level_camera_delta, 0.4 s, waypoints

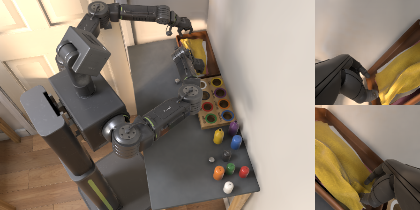R 113 1284 985, -8 99 8, 96 6 26, 11, tips 12 23 105, 12 56 106, 5 37 63, -8 34 56, -18 33 50. L 70 1194 1153, 7 98 16, -98 10 -19, 17, tips 12 -19 105, 13 -61 106, 5 -36 62, -8 -34 55, -18 -33 50. Base. Camera 1311, -5 85 52, 100 6 0

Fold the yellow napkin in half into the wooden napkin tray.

R500502500500500500499t500501500i500498500m500500500r500500500l500500500 L500500500500500500501t500500500i500499501m500500499r500500499l500500499 B500500500
